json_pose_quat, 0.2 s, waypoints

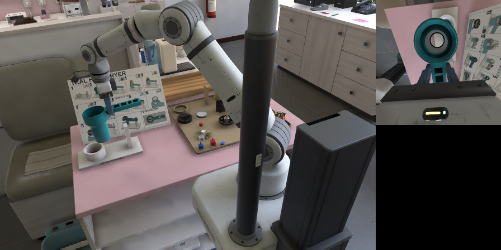R 529 382 240, -1 -1 -100, 100 -2 -1, 35. Base. Camera -456 427 771, 78 -28 -56, -38 -92 -6
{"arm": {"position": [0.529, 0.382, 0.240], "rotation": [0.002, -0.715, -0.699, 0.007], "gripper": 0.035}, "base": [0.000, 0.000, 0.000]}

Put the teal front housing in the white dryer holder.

{"arm": {"position": [0.523, 0.394, 0.214], "rotation": [0.004, -0.715, -0.699, 0.006], "gripper": 0.025}}
